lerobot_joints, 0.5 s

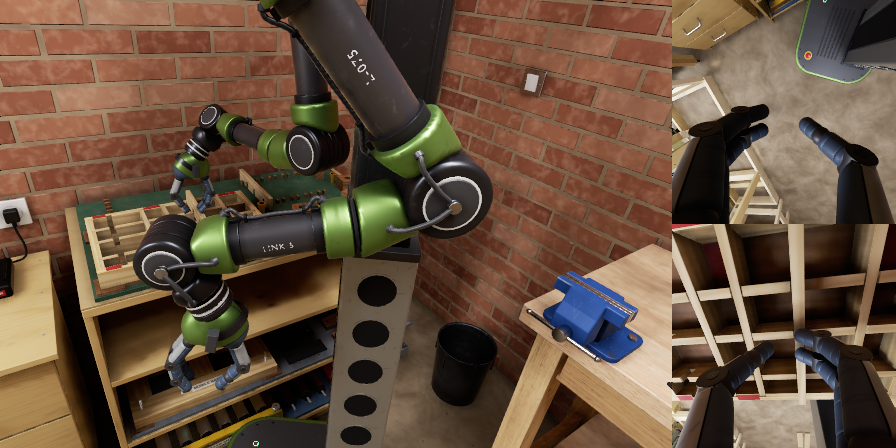R joints 38 -20 110 42 -79 103, 345 -329 961, 5 3 -100, -82 -57 -6, 21, tips 0 -19 145, 12 20 147, -12 19 147. L joints 9 -48 128 0 -108 0, 133 229 970, 20 3 -98, -97 -15 -21, 32, tips 0 25 145, 12 -24 146, -12 -24 146. Torso joints 838. Base. Camera -56 673 1513, 1 -87 -49, -100 -6 7
{"right_j1.pos": 38.3, "right_j2.pos": -19.9, "right_j3.pos": 110.3, "right_j4.pos": 42.1, "right_j5.pos": -78.7, "right_j6.pos": 102.8, "right_grip.pos": 17, "right_thumb_x.pos": 0.0, "right_thumb_y.pos": -19.3, "right_thumb_z.pos": 145.2, "right_index_x.pos": 11.5, "right_index_y.pos": 19.6, "right_index_z.pos": 146.6, "right_middle_x.pos": -11.5, "right_middle_y.pos": 18.9, "right_middle_z.pos": 146.7, "left_j1.pos": 8.6, "left_j2.pos": -48.0, "left_j3.pos": 127.8, "left_j4.pos": 0.0, "left_j5.pos": -107.9, "left_j6.pos": 0.0, "left_grip.pos": 26, "left_thumb_x.pos": 0.0, "left_thumb_y.pos": 25.2, "left_thumb_z.pos": 145.4, "left_index_x.pos": 11.5, "left_index_y.pos": -24.2, "left_index_z.pos": 146.1, "left_middle_x.pos": -11.5, "left_middle_y.pos": -24.2, "left_middle_z.pos": 146.1, "t1.pos": 838.1, "forward.pos": 0.0, "left.pos": 0.0, "turn_left.pos": 0.0}

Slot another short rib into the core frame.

{"right_j1.pos": 38.6, "right_j2.pos": -19.1, "right_j3.pos": 104.0, "right_j4.pos": 43.4, "right_j5.pos": -75.0, "right_j6.pos": 98.8, "right_grip.pos": 18, "right_thumb_x.pos": 0.0, "right_thumb_y.pos": -19.6, "right_thumb_z.pos": 145.2, "right_index_x.pos": 11.5, "right_index_y.pos": 19.2, "right_index_z.pos": 147.1, "right_middle_x.pos": -11.5, "right_middle_y.pos": 19.5, "right_middle_z.pos": 146.8, "left_j1.pos": 8.5, "left_j2.pos": -47.9, "left_j3.pos": 127.8, "left_j4.pos": 0.1, "left_j5.pos": -108.0, "left_j6.pos": 0.1, "left_grip.pos": 26, "left_thumb_x.pos": 0.0, "left_thumb_y.pos": 25.2, "left_thumb_z.pos": 145.3, "left_index_x.pos": 11.5, "left_index_y.pos": -24.5, "left_index_z.pos": 146.2, "left_middle_x.pos": -11.5, "left_middle_y.pos": -24.5, "left_middle_z.pos": 146.2, "t1.pos": 837.6, "forward.pos": -0.1, "left.pos": 0.0, "turn_left.pos": 0.0}
